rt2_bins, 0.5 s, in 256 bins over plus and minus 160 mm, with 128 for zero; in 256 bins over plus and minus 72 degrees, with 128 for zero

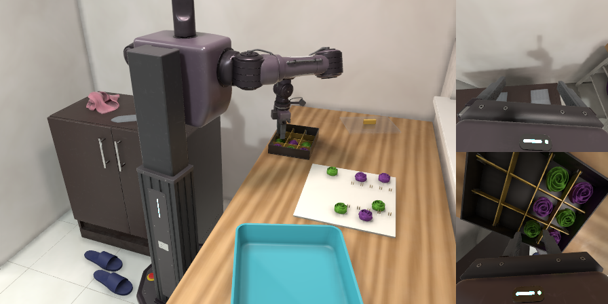R 468 -179 61, 1 0 -100, -77 -64 -1, 45. L 571 345 233, 73 18 -66, 8 -98 -18, 110. Base. Camera -956 -776 809, 75 46 -48, 51 -86 -2

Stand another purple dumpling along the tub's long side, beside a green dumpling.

0 81 66 157 128 128 128 122 128 128 128 128 128 128 0 128 128 128
